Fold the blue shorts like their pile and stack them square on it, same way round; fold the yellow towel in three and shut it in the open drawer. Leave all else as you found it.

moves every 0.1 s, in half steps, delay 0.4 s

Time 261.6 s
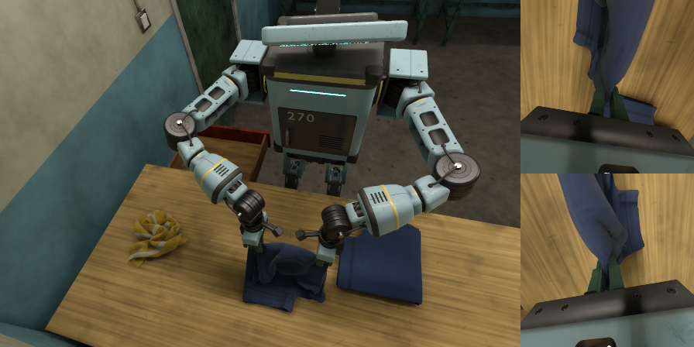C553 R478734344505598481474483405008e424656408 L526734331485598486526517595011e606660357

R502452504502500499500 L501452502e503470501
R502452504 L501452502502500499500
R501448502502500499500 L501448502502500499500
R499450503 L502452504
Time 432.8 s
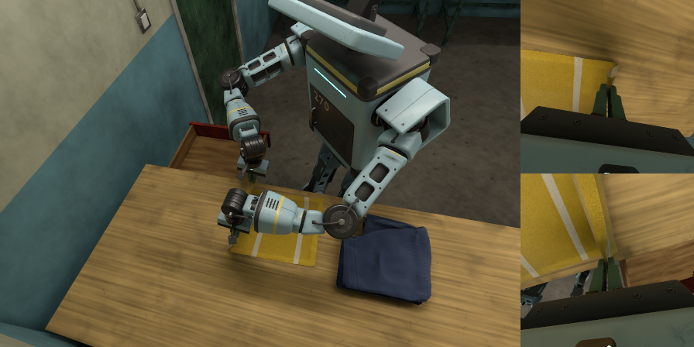C553 R469747421487599504405487528005e456681492 L455747362485599499405486527005e538695346

hold
hold
R514506497501500506500 L516506496501500506500
R530514493503500510500 L530512493503500510500
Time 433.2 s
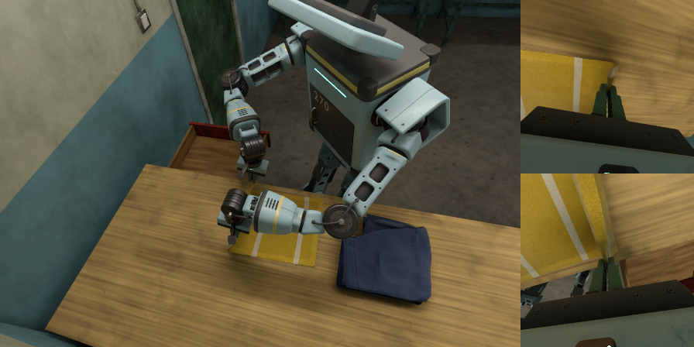C553 R469747421487599504405487528005e456681492 L455747362485599499405486528005e538695346

R536516491505500513500 L537514490504500512500
R536514491505500513500 L534512492504500512500
R535516493502500513500 L535514493504498512500
R533518494502500513500 L533516494504500512500
R528520493504500512500 L529520494504500512500
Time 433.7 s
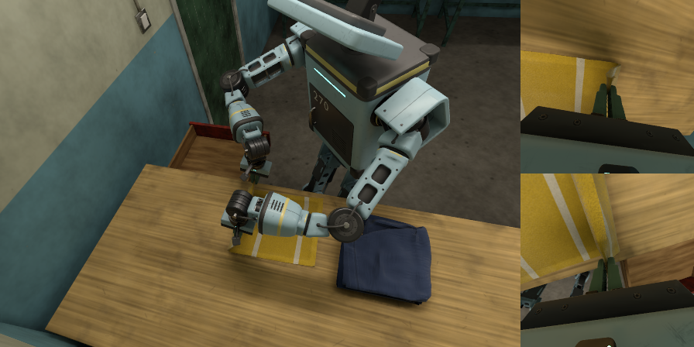C553 R472748420484599505405483528004e457682490 L458749361482598500406482528005e543697343

R524524494504500512500 L525524492504500512500
R522526495504500512500 L523526493502500513500
R521526494504500512500 L522526495503500514500
R521524494502500513500 L521526494505500513500
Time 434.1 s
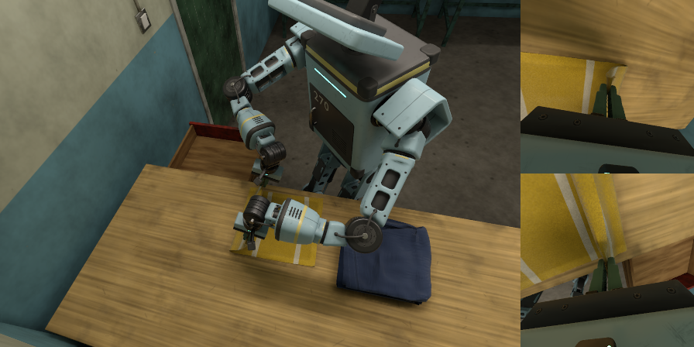C553 R480752418474596507408473527004e461685483 L466752360473596502408473527005e554700337

R522526495504500512500 L521526494504500512500
R516528496 L516528496
R512532496 L512532496
R510532497498500501500 L510532497
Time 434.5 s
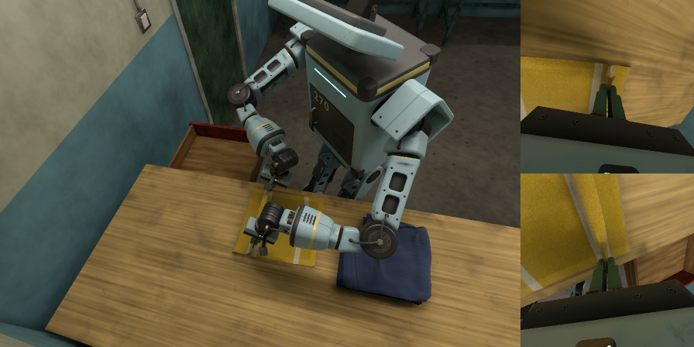C553 R485758417465593510411463526004e467689475 L472758358463593505411463526005e567704334

R510532497 L510532497
R508532498e512512492 L508532498e505504502
R504530500 L504532500
R500518500 L502518499
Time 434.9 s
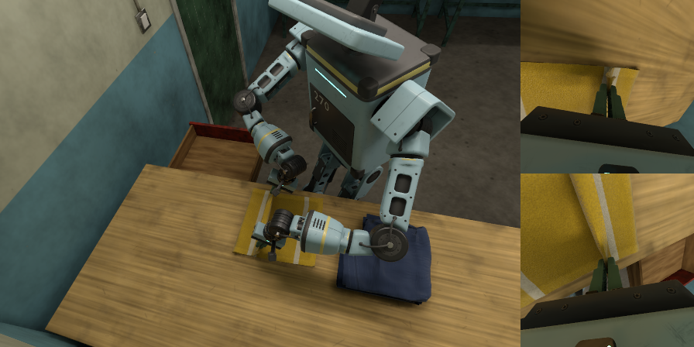C553 R489764416461591511412460526004e470692472 L475763357459591506412459526005e571706334

L500506500
R500502500
hold
hold
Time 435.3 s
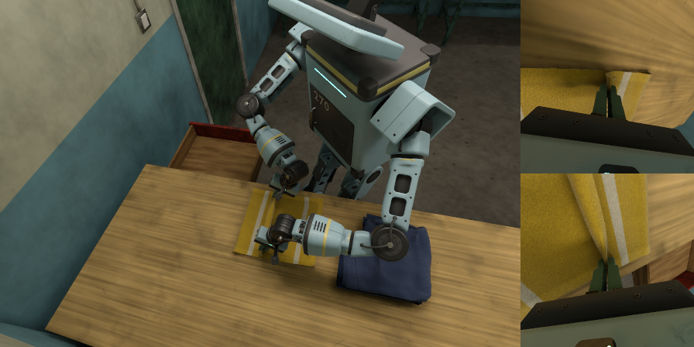C553 R490770415460591510412459526005e472695471 L476770357459591506412459526005e572708335

hold
hold
R505496497502500499515 L505500497500500500516
R512492496502500499537 L513498495501500497538
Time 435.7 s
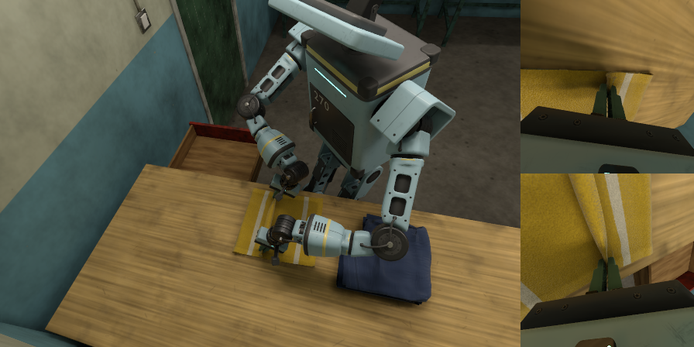C553 R491771415461591510412459526004e472696471 L476771357459591506412459526005e572708335

R517488494499500494500 L520492494499500494500
R521484494495502487537 L521482494495500487532
R522474495494500480500 L521470494494500480500
R524462494494500476500 L522462495494500476497
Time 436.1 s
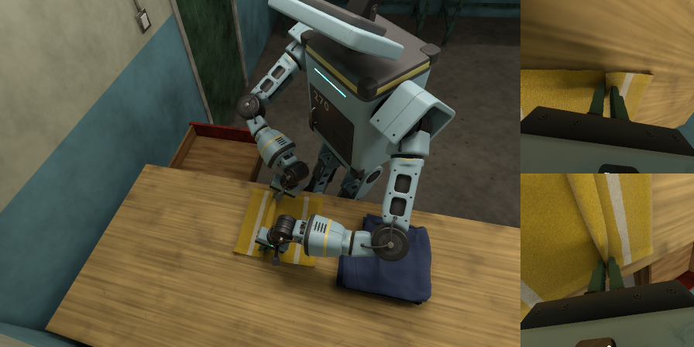C553 R491771415461592511412460526014e473696471 L477771357460591506412460526019e573708335

R525456492494500479494 L526458493494500479500
R529456492495500482488 L529456492494500480491
R529456492496500484500 L531456491495500482500
R531458491496500484500e495486498 L531458491496500484500
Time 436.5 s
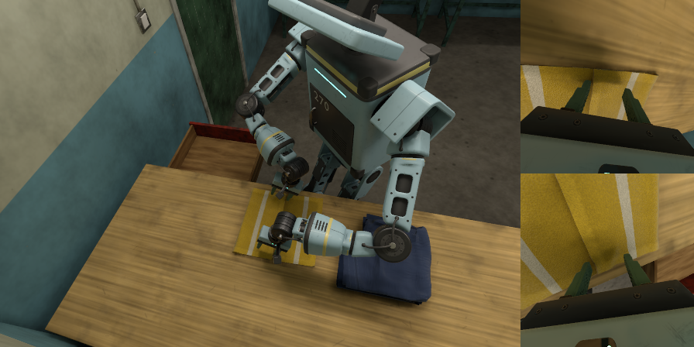C553 R496766414472596508408471527058e471695472 L482766355470595503408470527058e572705333

R545474491497500490500 L545470491497500490500
R560488490497502495500 L561482491499502494500
R568496488 L570488491500502496500
R567496486501500497500 L570488491498502496500
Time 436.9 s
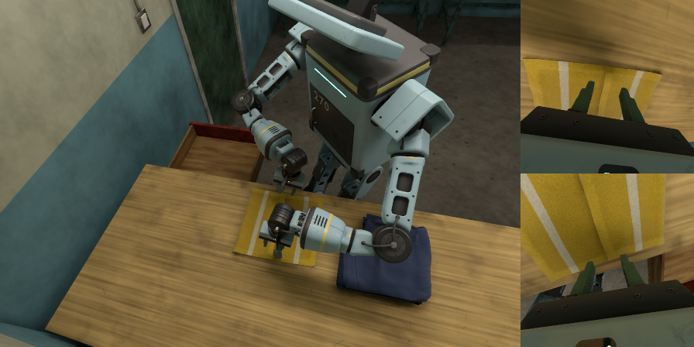C553 R502756412486599505405485528046e469693474 L489756353484599499405485528046e570700331

R566496489500500496500 L568488492498502496500
R564496489498502496500 L568488492500502496500e555468481
R566496489498502496500 L568488492500502496500
R563496488 L563488492498502496500
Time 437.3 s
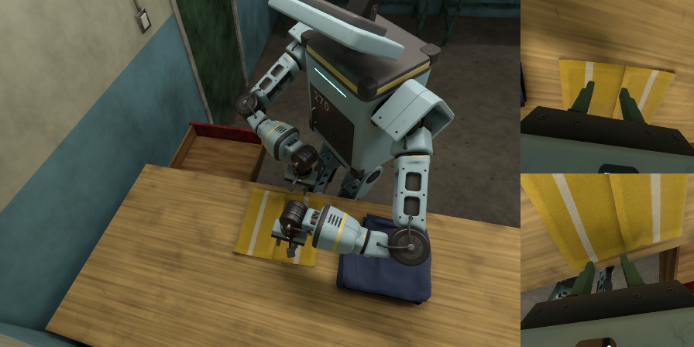C553 R515753409490599503405489529046e472694469 L502752351488599498405489529046e579696327

R537498492499500498500 L538492496499502498500
R511500499 L513498498
hold
hold
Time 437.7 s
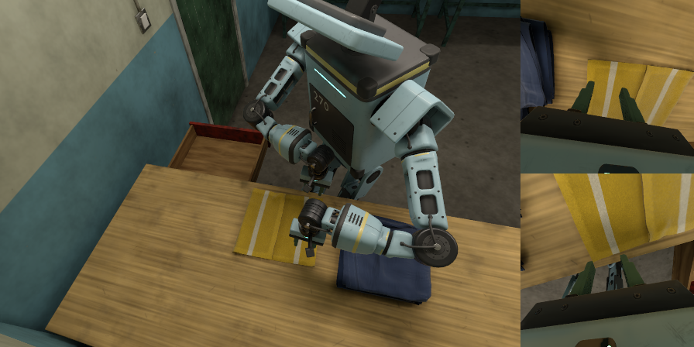C553 R530752407493600503405492530046e480697462 L517749350491600497405493531046e591690323

hold
L500500500
hold
L498500501
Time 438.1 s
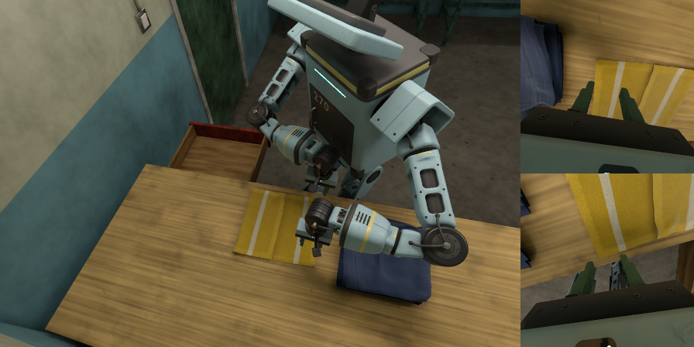C553 R533752406493600502405493530046e482698460 L520748349492600497405493531046e596687322

hold
hold
hold
R504522498 L504528498
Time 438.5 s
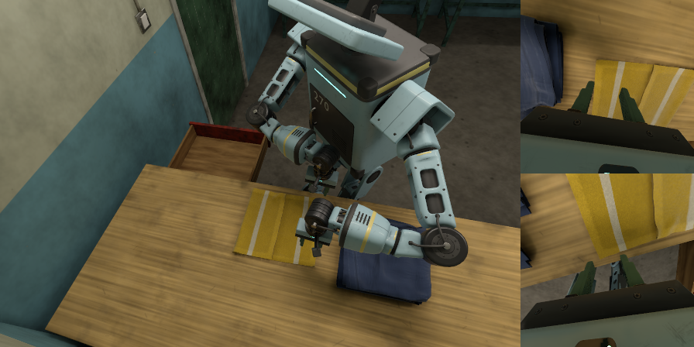C553 R533752406493600502405493530046e482698460 L520748349492600497405493531046e595687322

R508544498 L504556495
R511550499 L508568494
R511546499e513512500 L508564494
R506542499 L505552497
R502534499 L500536500
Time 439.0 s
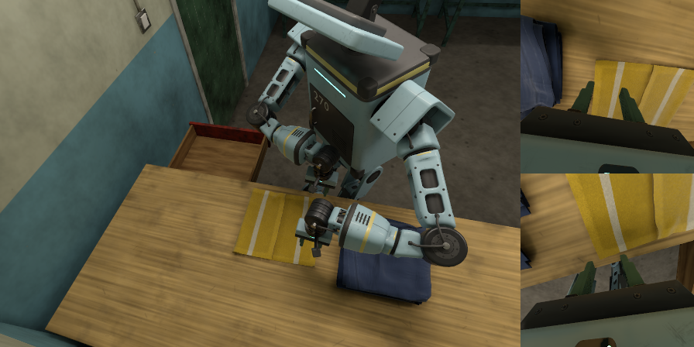C553 R533754406493600502405493530046e483698460 L520750349492600497405493531046e596688322

R500530500 L501530502
R500528500 L500528500
R500530500 L500530500
R500528500 L500528500
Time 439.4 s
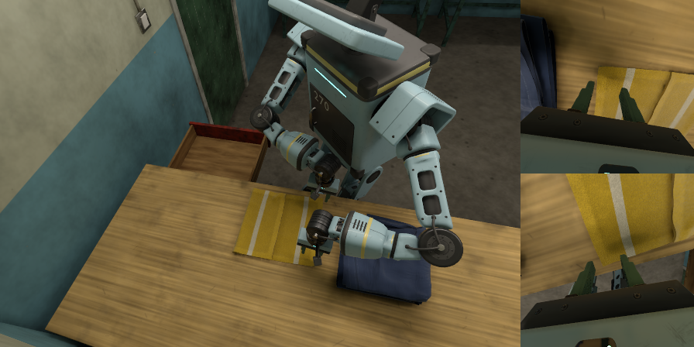C553 R535764406493600502405493530046e486702460 L522764348492600497405493531046e597692324

R500516500 L500516500
hold
R500500500 L500500500
hold
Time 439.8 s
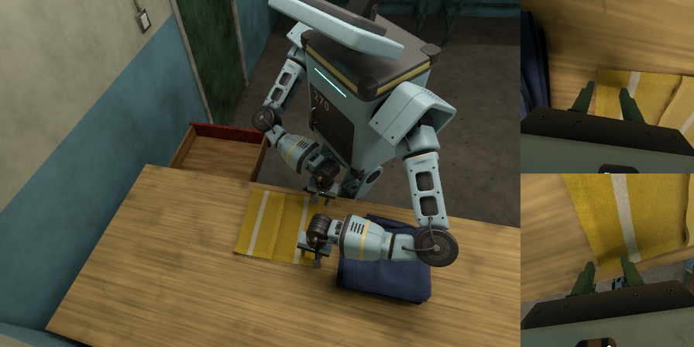C553 R535771406493600502405493530046e487705461 L522771348492600497405493531046e596695325

hold
R500502500 L500502500
R500504500 L500504500
R500506500 L500506500
R500506500 L500506500
R500506500 L500506500
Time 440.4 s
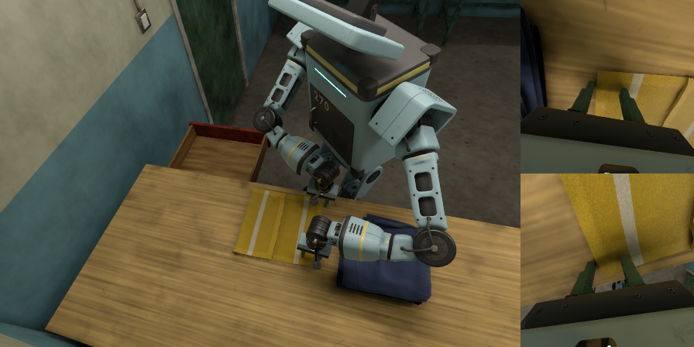C553 R535773406493600502405493530046e488706462 L522773348492600497405493531046e596696326

R498506501 L500506500
R498508501
R498506501500500500494 L498506501500500500495
R496506502 L496506500
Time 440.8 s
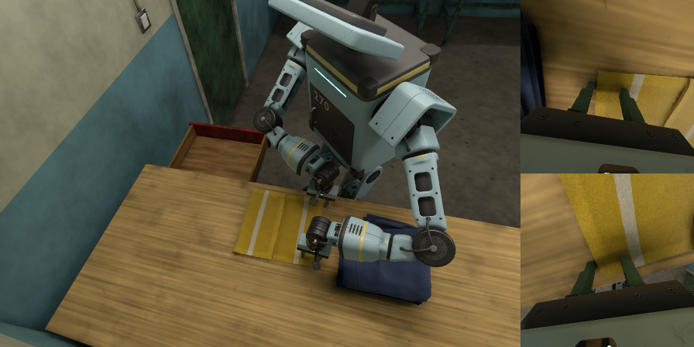C553 R535774406493600502405493530046e488706462 L522774348492600497405493531046e596697326

R492504502501500502494 L494506501501500502490
R490504503 L490504503
R492504502500500500494 L490502503501500502493
R490504503 L490502503
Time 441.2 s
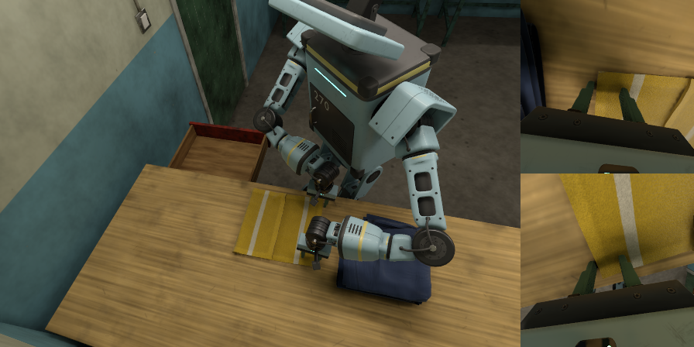C553 R535774406494600502405493530041e488706462 L522774348493600496405494531043e595697326

R492506502500500500494 L494502501500500500494
R490504503 L492504502
R492504502502500499494 L492504502500500500495
R490506503 L492504502
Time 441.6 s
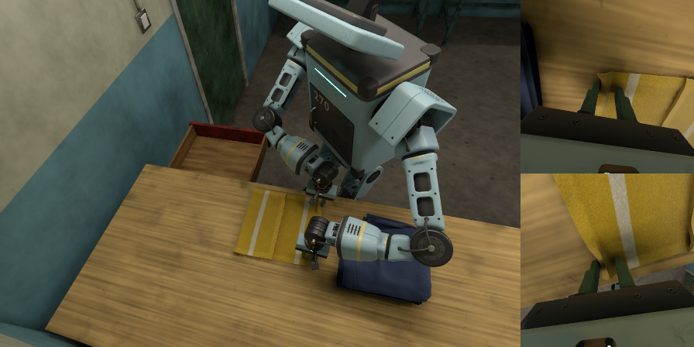C553 R534774406493600502405493530028e487706462 L520774349492600497405493531029e594697326

R492506502499500498495 L494504501500500500494
R490504503 L494504501
R492506502500500500495 L494504501499500498496
R492506502 L492504502
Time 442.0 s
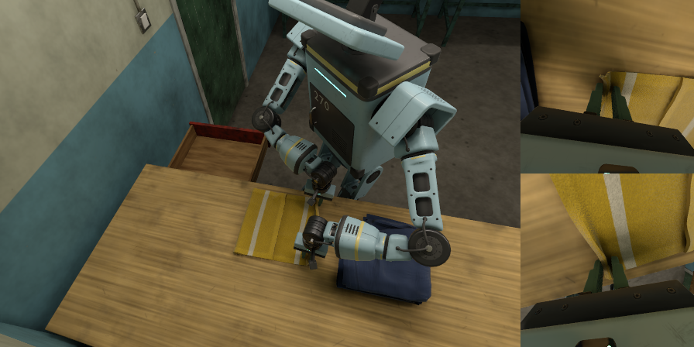C553 R533774407493600502405493530017e487706463 L519774349492600497405493531018e593698327

R492504502500500500495 L494504501500500500495
R494506501500500500495 L497506499500500500495
R496506500
L500506500
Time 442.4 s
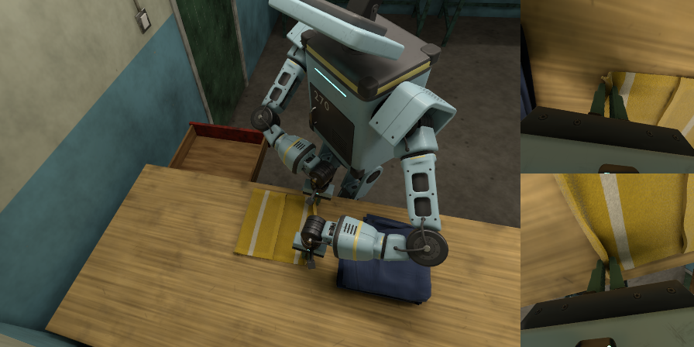C553 R532774407493600502405493529009e486706464 L517774349492600497405493531010e592699327

hold
hold
L500504500
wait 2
R496504500500502500500 L499502498
R497502499 L499500498
hold
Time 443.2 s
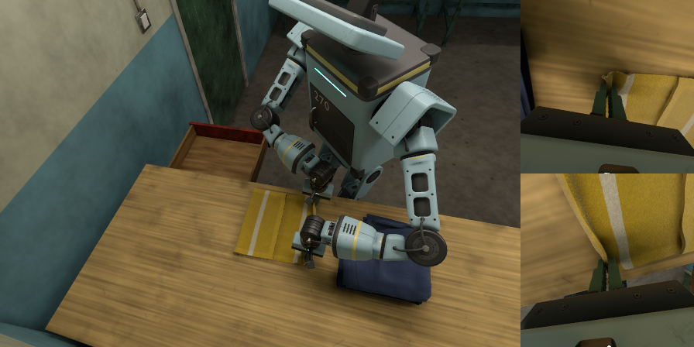C553 R531774407493600502405493529006e485705464 L517774350492600497405493531006e592699327

R498500501 L498500501499500503500
R496490502500500504500 L498490501500498504500
R494478501502500508500 L498478501502498508500
R492468502504500512500 L492466502504498512500
R488460504505500513500 L486460503504500512500
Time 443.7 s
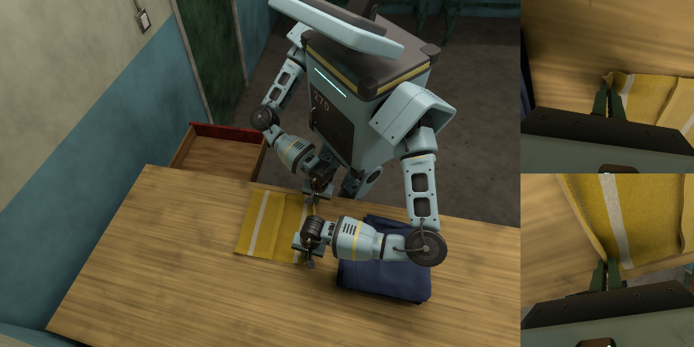C553 R531774407493600502405493530005e485705464 L517774349492600497405493531006e592699327

R484456504505500513500 L484458504504500512500
R484460504504500512500 L485460501504500512500
R490476503 L489476501504500507500
L496492502
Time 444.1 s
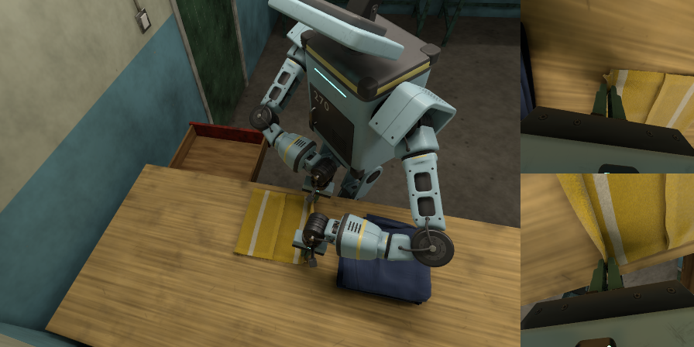C553 R529768408487599504406486530005e485703462 L516768350485599498406486530005e594697326

R500500500501500502500
hold
hold
hold
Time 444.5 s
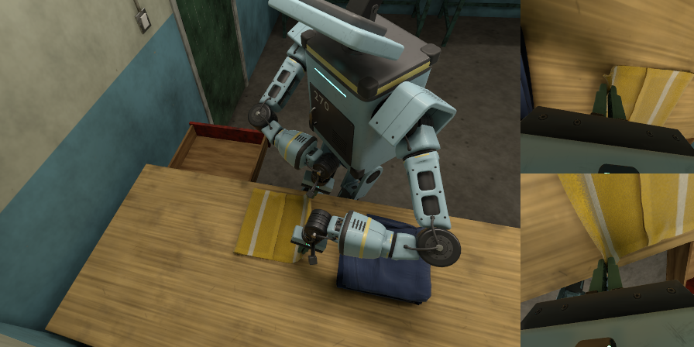C553 R527761408480598505407480529005e484699460 L513761350479598501407479529005e596694325

hold
R500502500
hold
hold
R498500501
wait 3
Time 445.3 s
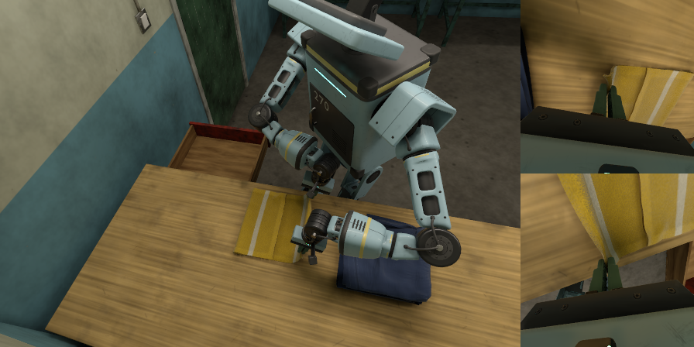C553 R527761408480598506407479529005e484699460 L513761350479598501407479529005e596694325

R490488503498500496500 L490488503499500498500
R480474506498500492500 L478476505497500495500
R474470507497500490500 L471470506495500491500
R476472506497500490500 L474472507497500490500
R476472506498500492500 L476472506498500492500
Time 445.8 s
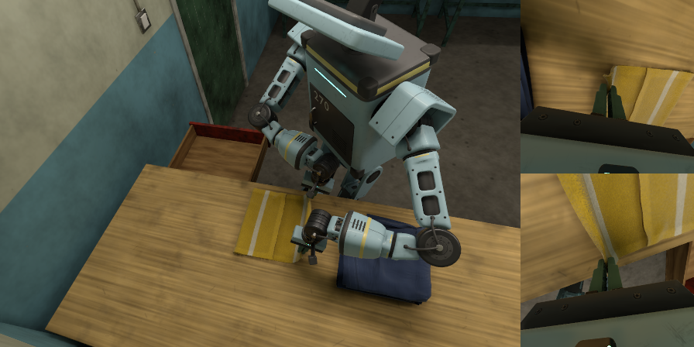C553 R526761408480598506407479529005e484699460 L513761350479598501407479529005e596694325

R476472506498500492500 L475472504498500492500
R471478506498500492500 L471478506497500490500
R465484507497500490500e472486528 L465484507497500490500
R463484508497500490500 L463486508497500490500
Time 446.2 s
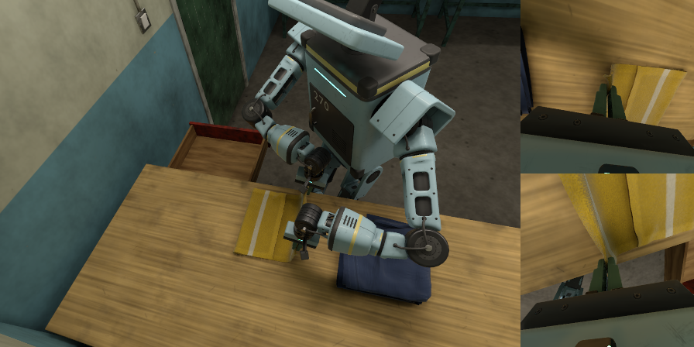C553 R521755409486599503406486530005e478697465 L508755351484599499406485530005e588695325

R466484508497502490500 L465484507495500491500
R466486508498500492500 L468484507496500493500
R465486507498500492500 L465486507498500492500
R463490508497500490500 L463492508497500490500
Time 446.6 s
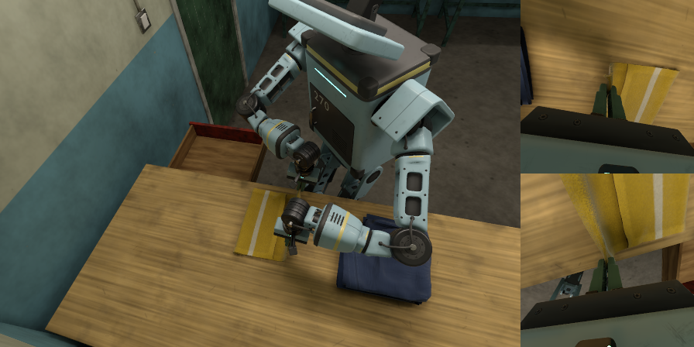C553 R514750411493600501405493530005e470693472 L500750353492600497405493530005e575697327

R462498508498500487500 L463496508496500488500
R462500508497500486500 L463498508496500488500
R463500508496500488500 L461498507496500488500
R463498508496500488500 L461498507496500488500
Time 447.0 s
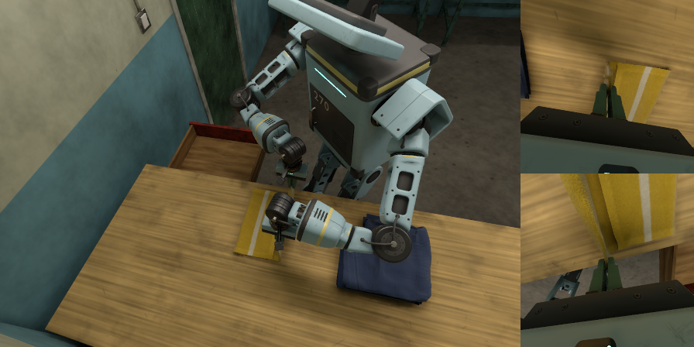C553 R507747412499600500405499530004e466692478 L494747354497600495405499530005e567697330

R463498508496500488500 L465500507495500491500
R478500505 L479500504497500495500
R494500501
hold
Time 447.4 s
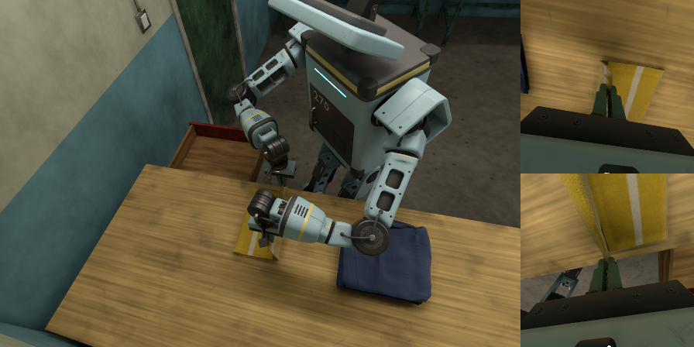C553 R499746414508600498405509530004e463692486 L485746356506600493405508530005e554696335

L502500499
hold
hold
R502502499 L502500499
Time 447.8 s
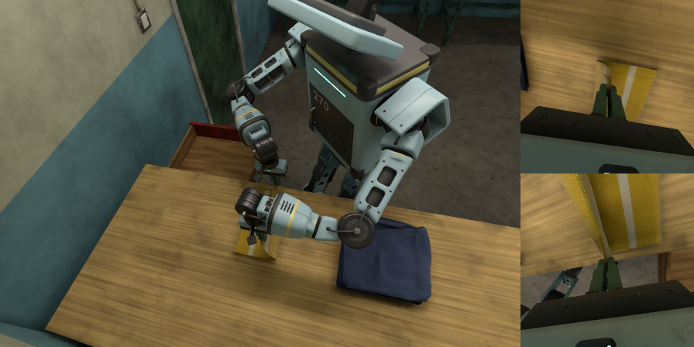C553 R494746415514599496406514530004e461692490 L480746357511599491405513530005e547696339

R506500499 L505500497 B502499499
R510500497 L512500496e507494492 B503498498
R512500496 L513502495499498498500 B505496498
R516502496 L517502494 B506495497
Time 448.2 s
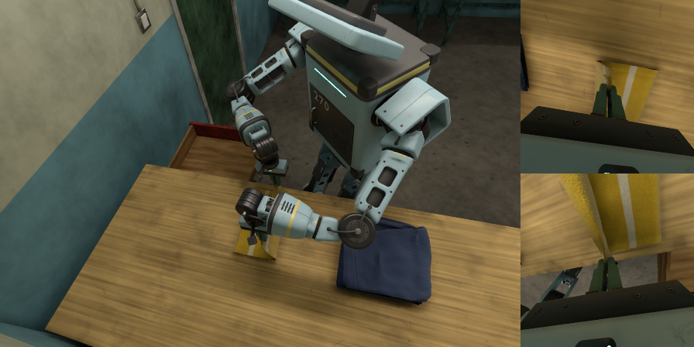C553 R494746415513599496406514530004e461692490 L480746357511599491405513530005e547696339

R520502494499498498500 L521500494 B507495496
R523500493 L528500493500498500500 B508494496
R527500491502498499500 L531500491 B510493496
R529500490502496499500 L532500488502498499500 B511492495
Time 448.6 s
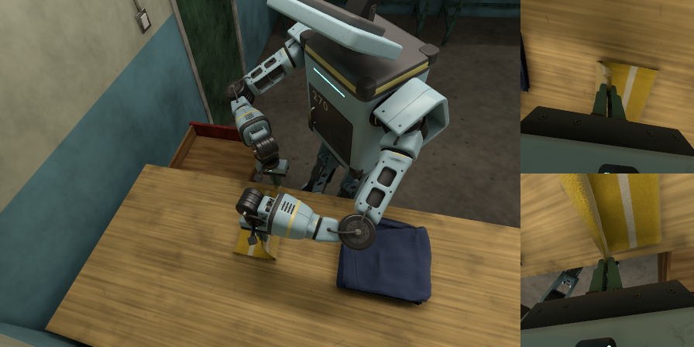C553 R494746415513599496406514530004e460692490 L480746357511599491405513530005e547695338

R529500490 L532500488 B511492494
R531500491500498500500 L537502488499496498500 B512491494
R536500491 L539500489 B512491494
R535500489500498500500 L540500486500498500500 B512490494
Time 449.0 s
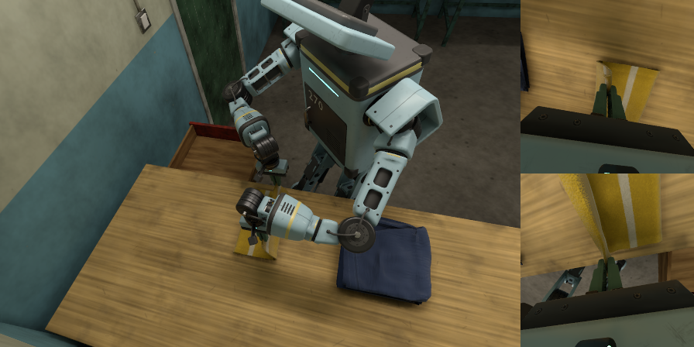C553 R494746415514599496406514530004e457694488 L481746357511599491405513530005e546695335

R534500487500496500500 L540500486500498500500 B513490494
R533500490 L539500489500498500500 B513491494
R533500490500498500500 L537500490502498499500 B512491494
R533500490499498498500e509498478 L537500488502496499500 B512491494
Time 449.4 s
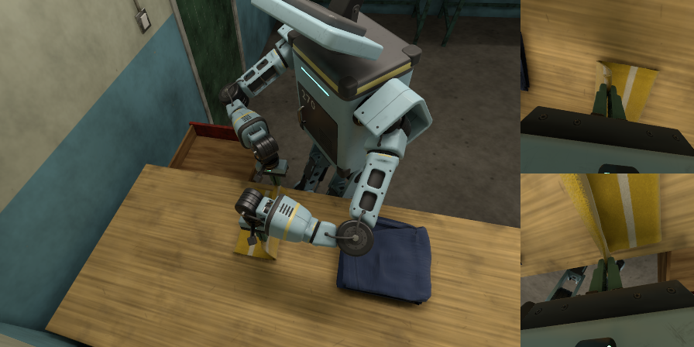C553 R494746415514599496406514530004e454694487 L480746357511599491405514529005e545695333

R531500491499498498500 L535500489 B511492494
R527500491500498500500 L533502490499498498500 B510492494
R525500492500498500500 L530500489 B510493495
R523500493500498500500 L527500491500498500500 B509494496
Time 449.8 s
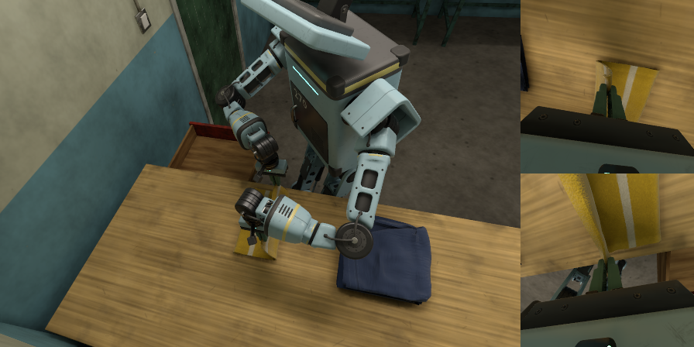C553 R494746415513599496406514530004e451696486 L480746357511599491406513530005e545695331

R521500494500498500500 L522500491 B507495497
R518500495 L520500494 B506495497
R513500495 L514500497 B505496498
R508500498 L508500498 B503498498
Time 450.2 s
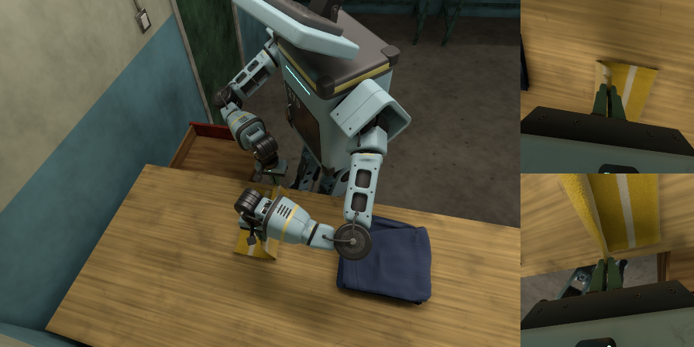C553 R493746415514599496406514530004e447695484 L480746357512599491406514530005e543693330

hold
L504500498500498500500
R502500499
hold
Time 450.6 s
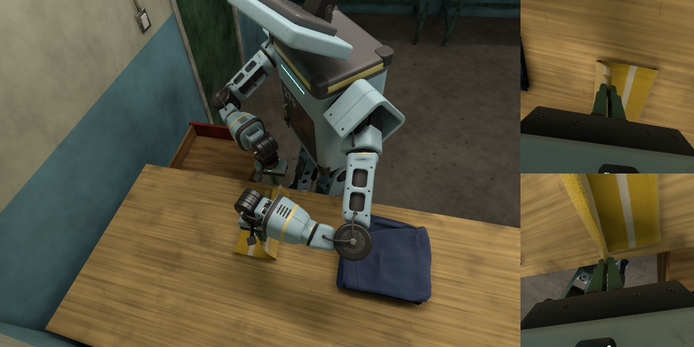C553 R493746415513599496406514530004e446696483 L480746357511599491406513530005e543692329

hold
hold
hold
R486506503499500494500 L486506503499500494500
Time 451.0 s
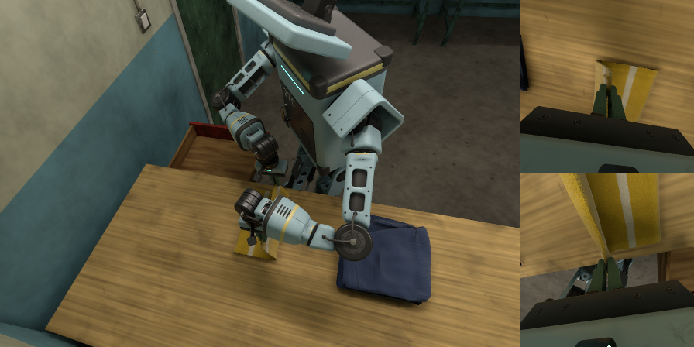C553 R494746415513599496406514530004e446696483 L480746357511599491405513529005e543692329

R471510506497500490500 L471512506497500490500
R463514508496500488500 L465514507496500488500
R465514507496500488500 L465512507496500488500e447504518
R467512506496500488500 L467512506495500487500e443492516
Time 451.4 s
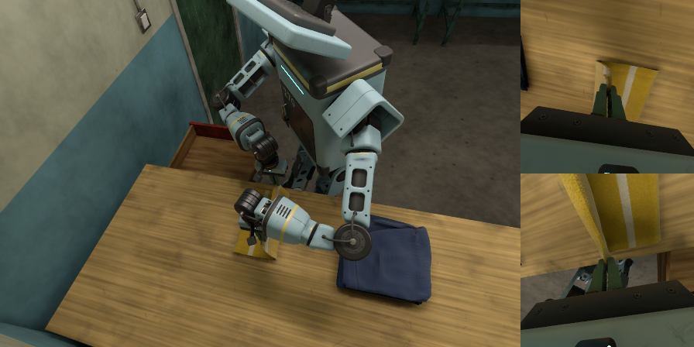C553 R494746415514599496406514530004e446696483 L480746357511599491405513529005e543692329

R469512505496498488500 L467514506496502488500e443486516
R470518507496500488500 L470518507496502488500e450488517
R474524507496500488500 L473522505496500488490e456498520
R477526503496500488500 L478524505496500488500
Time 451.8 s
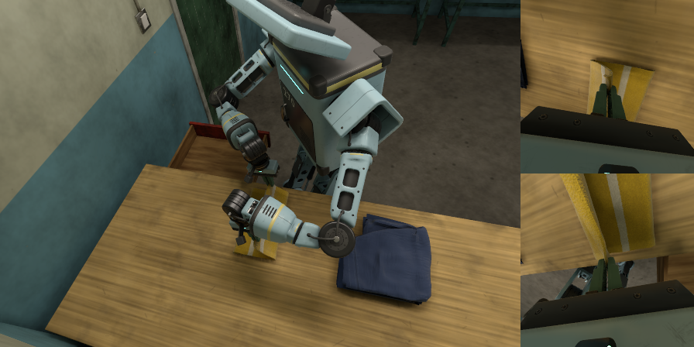C553 R486749417521597494407522530004e443698490 L473749358520597489407522529005e533695333

R478524505498500487500 L478526505496500488500
R478524505496500488500 L478524505496500488500
R478526505496500488500 L478526505497500490500
R481528503 L481528503497500495500
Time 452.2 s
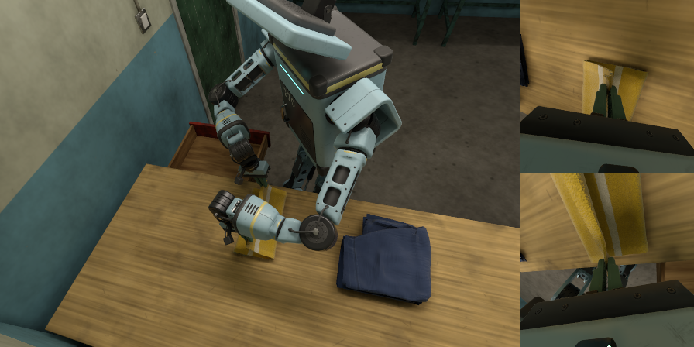C553 R480753418530595491409531528004e442700497 L466753359529595487410532529005e521693337

R487530502 L486530503
R490532503 L489532501
R490532503 L492532502
R492532502 L492534502
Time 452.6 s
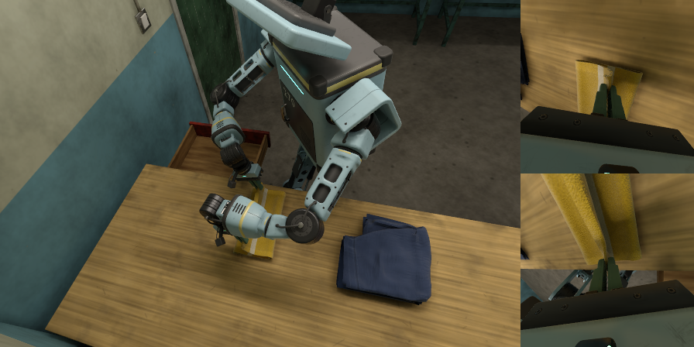C553 R475759419538592490413540528004e443704501 L462759360537592485413540528005e513695344

R496530500 L496530500
R497518499 L498518501
R500506500
hold
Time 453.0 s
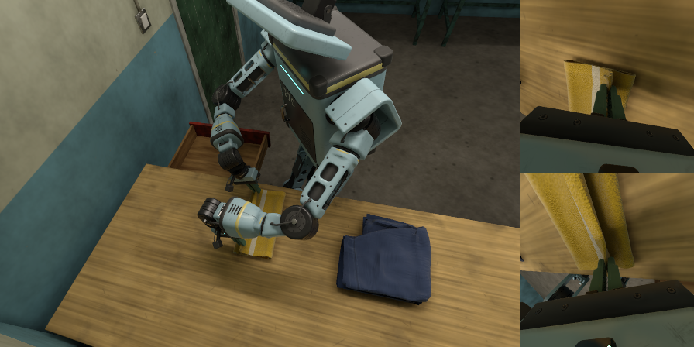C553 R472766419539591490413540527004e444706502 L459766361538591484413541527005e510698348

hold
R496496500499500498515 L492496502502500499516
R490490503499500498537 L484492504502500499538
R482486505501502506500 L480488506503500505500
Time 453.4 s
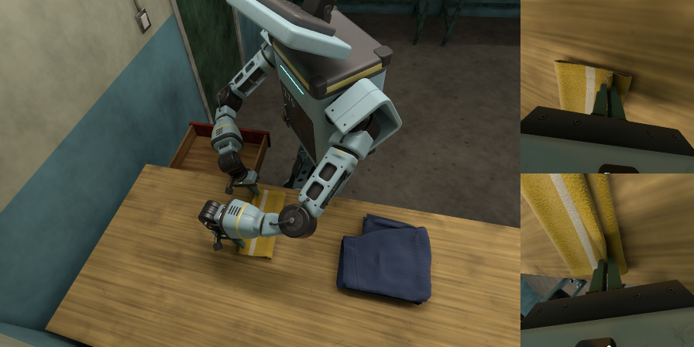C553 R472770419539592490413540527004e445708501 L458770361537591484413541527005e509700349

R479484506503502514537 L479484506505500513531
R477474507506500520500 L479472506506500520500
R479462506507500523500e479462490 L480462506506500524503
R487460502506498521500 L488460508505498522500
